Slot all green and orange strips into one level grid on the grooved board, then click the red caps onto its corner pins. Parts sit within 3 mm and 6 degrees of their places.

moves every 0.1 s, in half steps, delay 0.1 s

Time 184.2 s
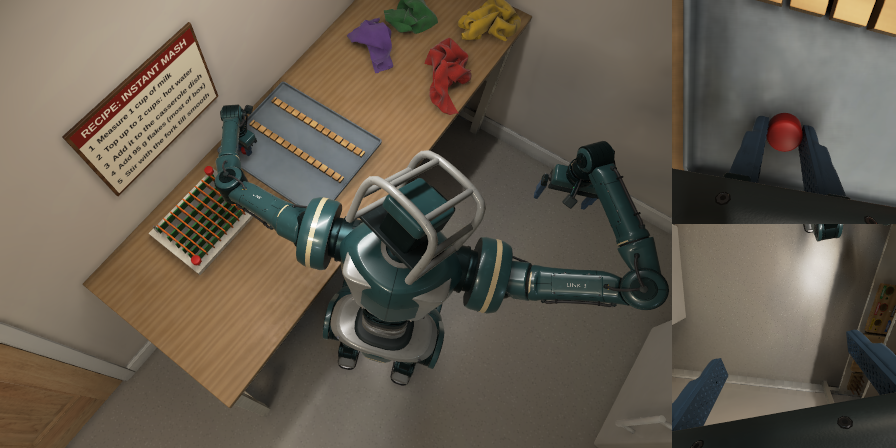C566 R638809398501600500404501527110e655768326 L408895495500600502580501441029e418824421

L500496500
L500474500
L497450495
L480438475
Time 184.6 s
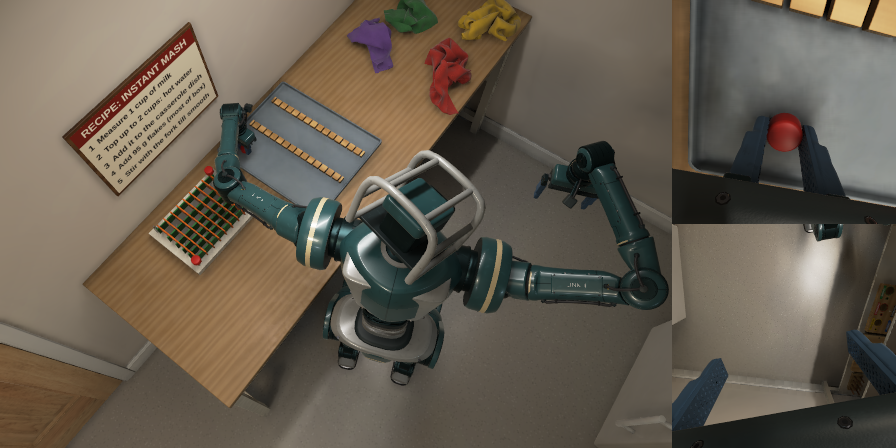C566 R638809398501600500404501527110e655768326 L408891495500600502580501441029e417823420

L459438453
L443448434
L438458426499502498500
L435470422
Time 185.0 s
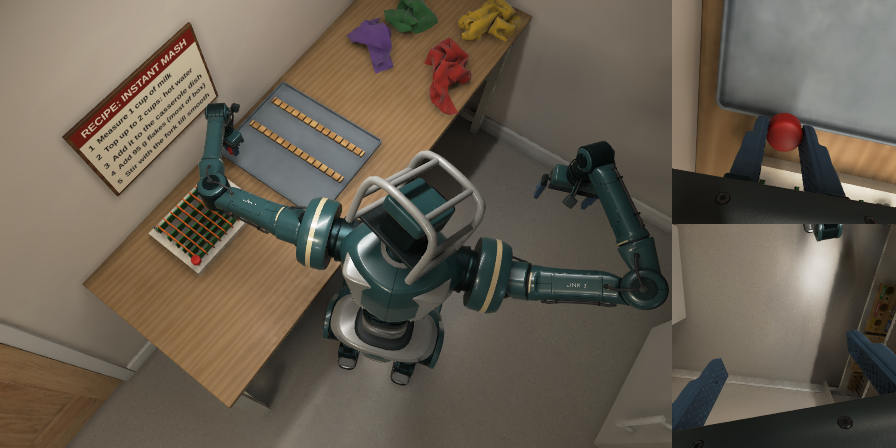C566 R638809398501600500404501527110e655768326 L398879483500600502580501440029e409814411

L434480421
L433488419
L431494418
L432498417497500499500
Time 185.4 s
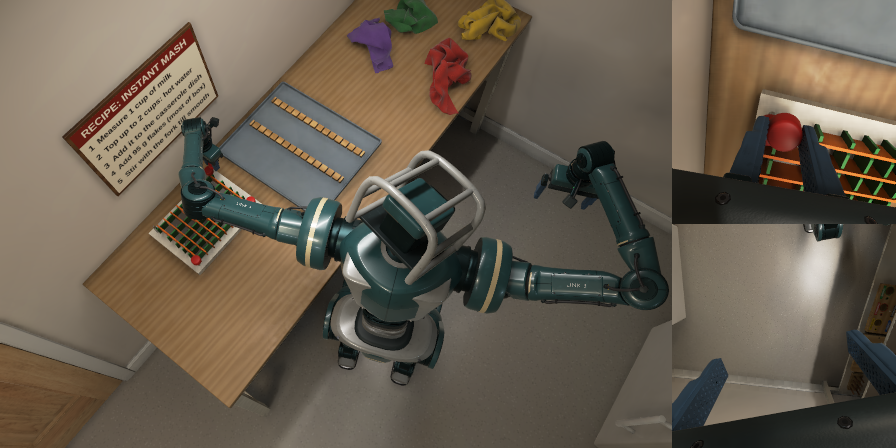C566 R638809398501600500404501527110e655768326 L384875466500600502580501440029e403799397

L436500415
L437500414e498464459
L437498414
L438498416500502500500
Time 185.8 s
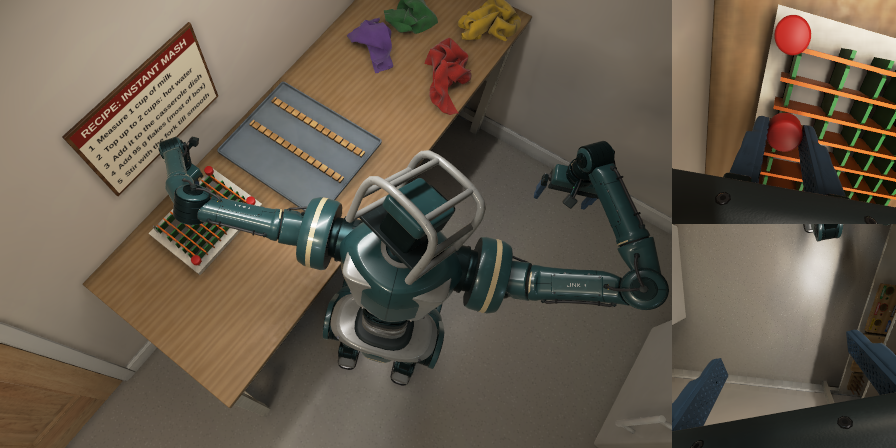C566 R638809398501600500404501527110e655768326 L370875448500600501580500440029e402789389

L437498414
L437500414
L437500417498500501500
L434500421
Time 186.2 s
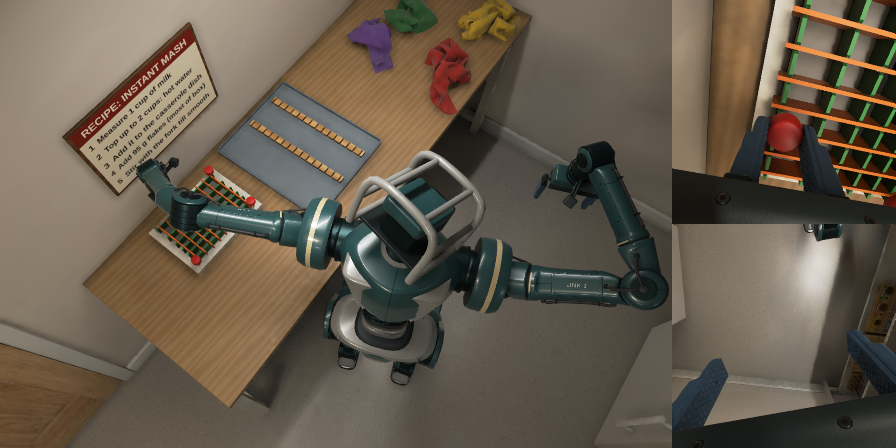C566 R638809398501600500404501527110e655768326 L355875427500600501579500439029e402785381

L435500430
L443506450
L454512472
L475508490
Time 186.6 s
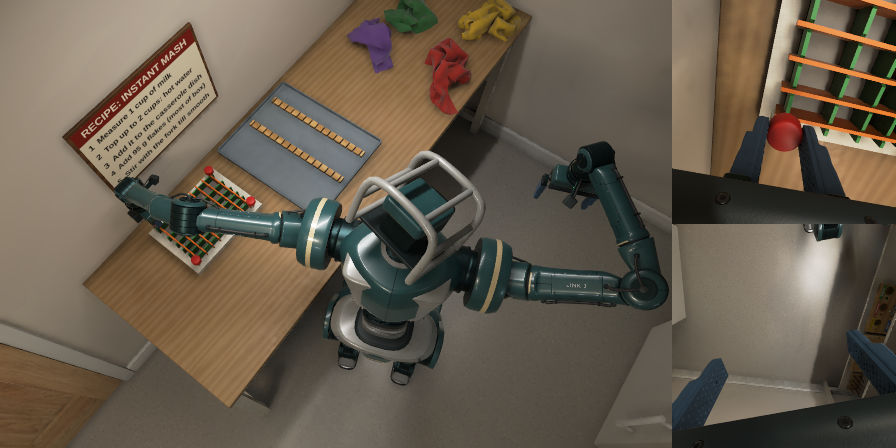C566 R638809398501600500404501527110e655768326 L342876416500600501579500439029e401790381

L492502498
hold
L500500500
hold
L500502500
L498510501
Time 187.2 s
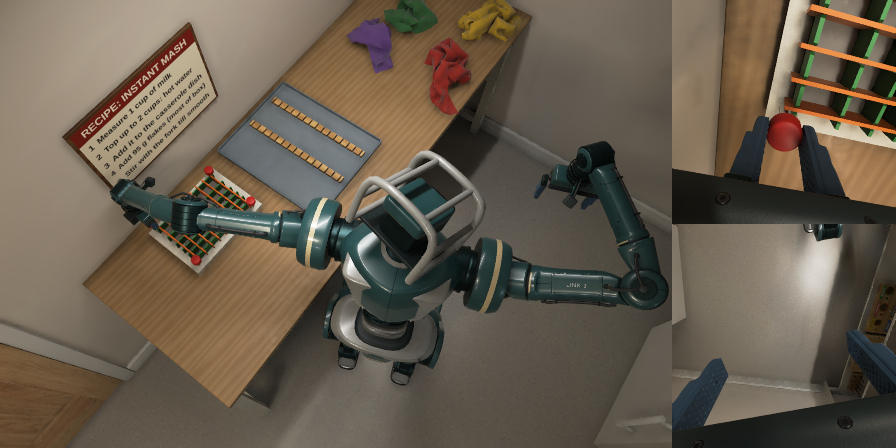C566 R638809398501600500404501527110e655768326 L341877416500600500579500439029e401791382

L498518501
L498518501
L497514499
L500510500
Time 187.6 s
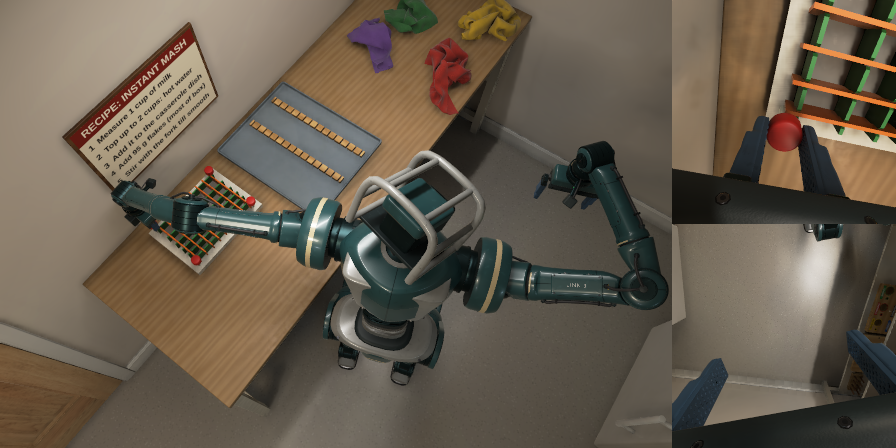C566 R638809398501600500404501527110e655768326 L341880416500600500579500439029e401793383

L500510500
L500512500
L500516500
L500516500
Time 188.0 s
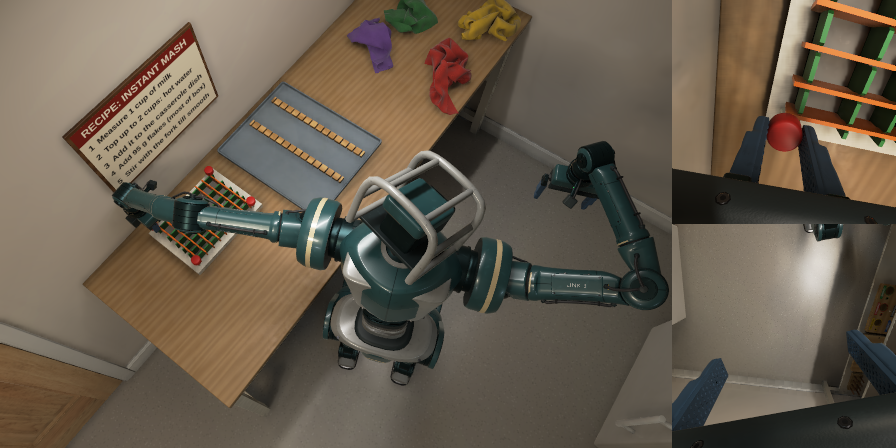C566 R638809398501600500404501527110e655768326 L341882416500600500579500439029e401794384

L500516500
hold
L499514503
L499504503
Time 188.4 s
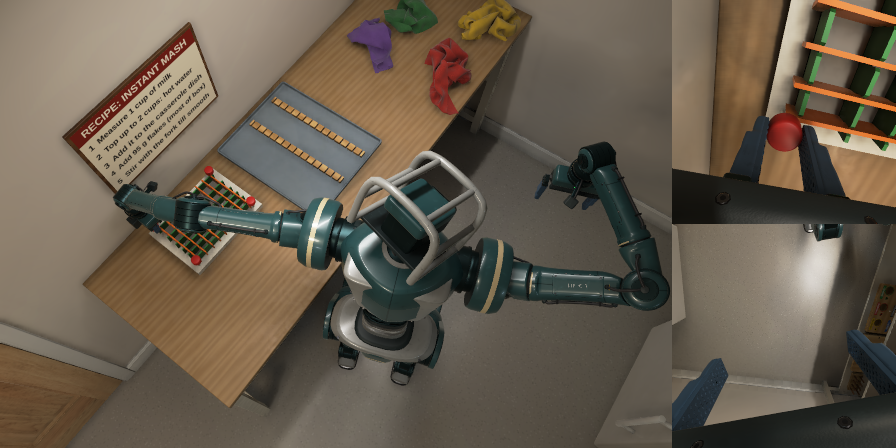C566 R639810398500600500404500527110e655768326 L341883416500600501579501439029e401795385

L499494503
L500492500
hold
hold
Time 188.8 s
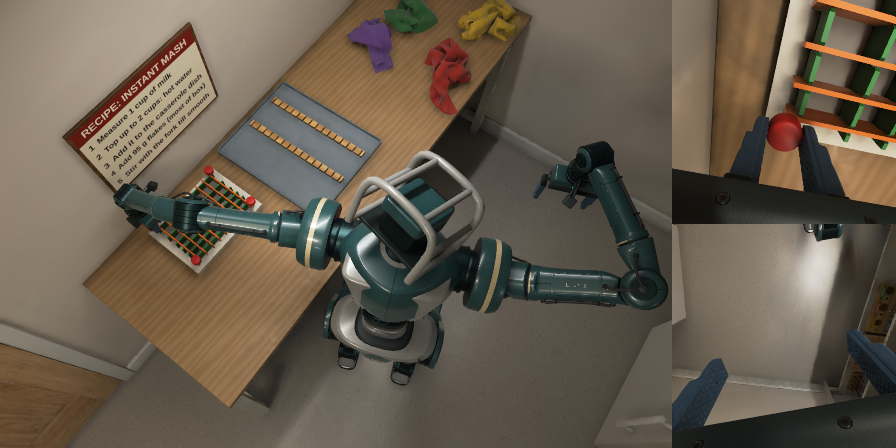C566 R638809398501600500404501527110e654768326 L341883416500600500579501439029e401794384

L499492503500500500511
hold
hold
hold
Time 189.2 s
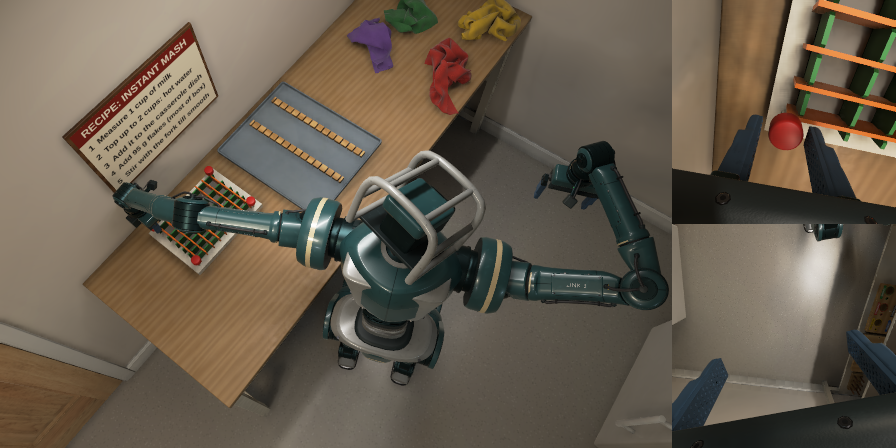C566 R638809398501600500404501527110e654768326 L341882416499600501579501439040e401794384

L501498497
L502474499
L503446498500500500520
L519426493
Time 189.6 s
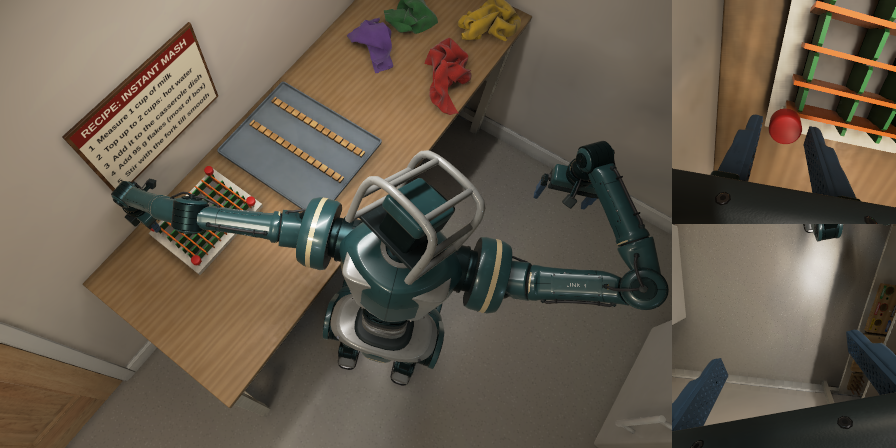C566 R638809398501600500404501527110e655768326 L341878416499600501579501439040e401793383

L538418488e514430442
L560426484
L576442479
L570460480
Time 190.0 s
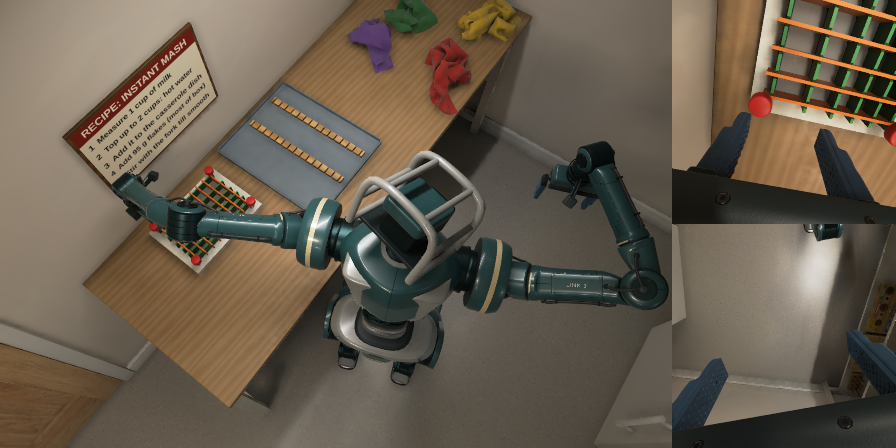C566 R638809398501600500404501527110e654768326 L351862413499600500579501439060e404778372

L554472485
L530488491
hold
hold
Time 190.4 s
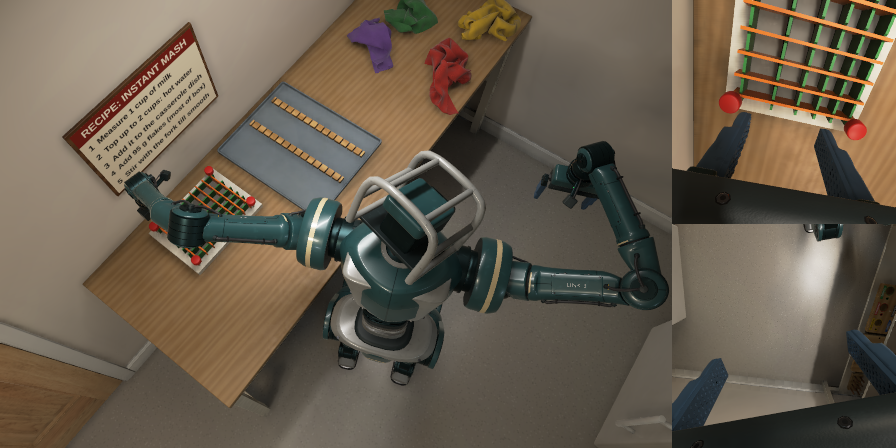C566 R638809398501600500404501527110e654768326 L360857410499600500579501439060e409767365

hold
hold
hold
hold
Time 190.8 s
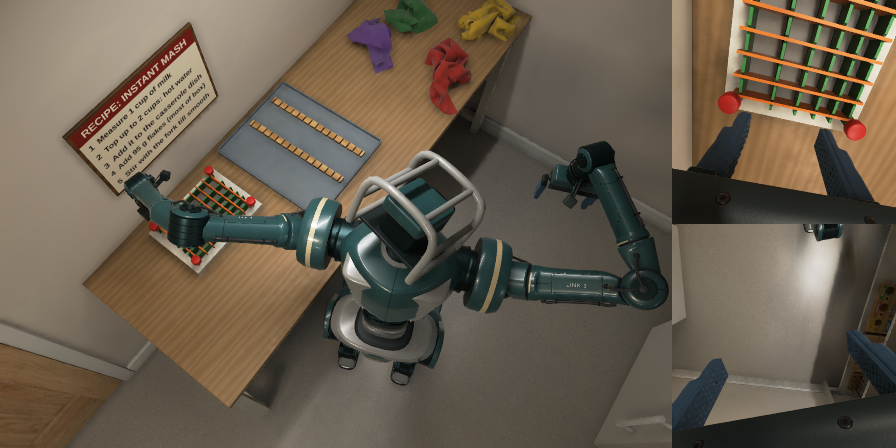C566 R638809398501600500404501527110e654768326 L360857410499600500579501439060e409768365

hold
hold
hold
hold
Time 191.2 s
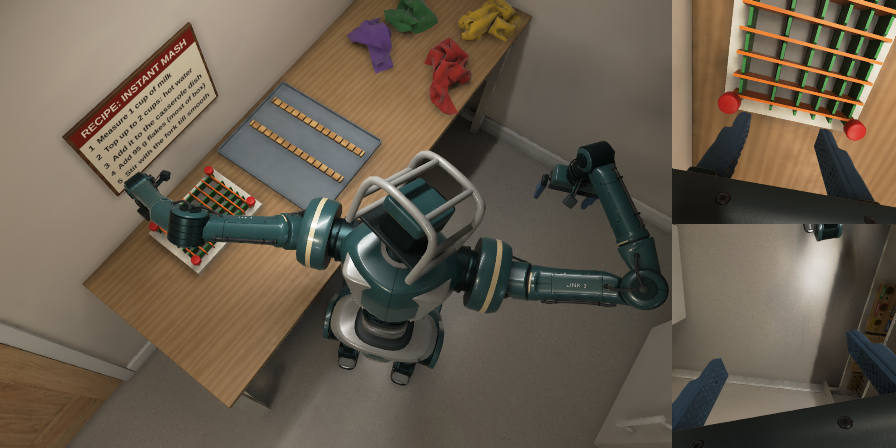C566 R638809398501600500404501527110e655768326 L360857410499600500579501439060e409768365

done
